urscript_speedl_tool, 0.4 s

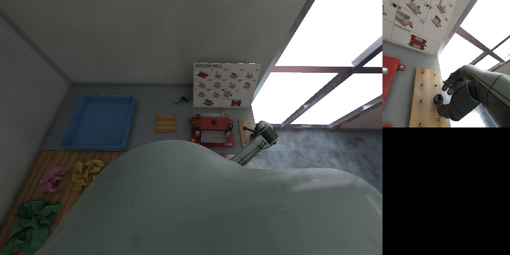R 403 842 382, 0 100 0, 58 0 81, 37, tips 19 28 149, 31 84 150, 8 84 150, -13 49 80. Base. Camera 1699, 0 89 45, 100 0 0

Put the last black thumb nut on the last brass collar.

speedl(in_tool([0.015, 0.007, 0.017, 0.00, 0.00, 0.00]), a=5)
rq_move(174)
set_thumb([0.000, 0.000, 0.000])
set_index([0.000, 0.000, 0.000])
set_middle([0.000, 0.000, 0.000])
set_ring([0.000, 0.000, 0.000])
set_base([0.000, 0.000, 0.000])
